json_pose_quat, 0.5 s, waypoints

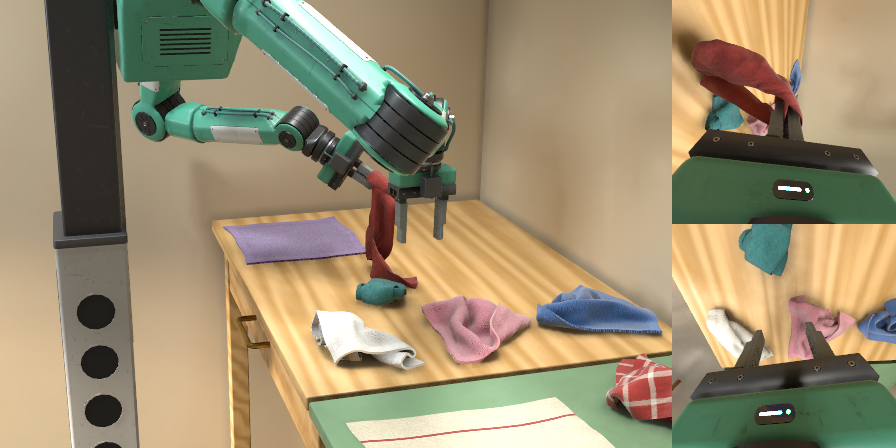R 443 -179 308, -2 -1 -100, 99 10 -2, 61. L 450 63 329, 73 -44 -53, 50 -18 85, 4. Base. Camera -136 -1748 846, 25 92 -30, 97 -26 0
{"right": {"position": [0.443, -0.179, 0.308], "rotation": [0.004, -0.670, -0.742, 0.012], "gripper": 0.061}, "left": {"position": [0.450, 0.063, 0.329], "rotation": [0.435, 0.738, 0.468, 0.219], "gripper": 0.004}, "base": [0.000, 0.000, 0.000]}

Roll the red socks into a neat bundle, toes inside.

{"left": {"position": [0.408, 0.086, 0.289], "rotation": [0.437, 0.741, 0.462, 0.216], "gripper": 0.001}}
